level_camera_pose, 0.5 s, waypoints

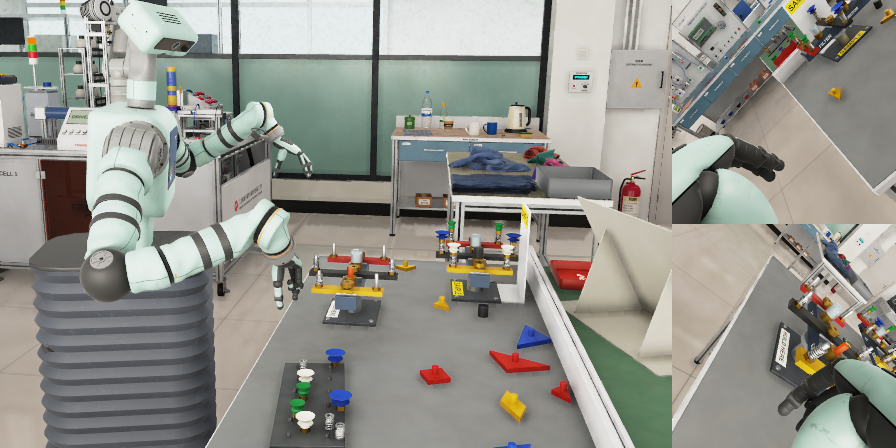R -92 471 1342, -1 100 0, 46 0 89, 28, tips 13 11 105, 13 67 105, 6 36 62. L -130 344 2096, 0 100 0, -100 0 4, 81, tips 13 10 103, 18 -89 104, 3 -90 105. Base. Camera 1382, 0 23 97, 100 -1 0
R477618586499600500546500589028t500500500i500500500m500500500 L468586774500600500400500504081t500500500i500500500m500500500 B500500500

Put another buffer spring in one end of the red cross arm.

R486628556500600500547500588029t500502500i500499500m499501500
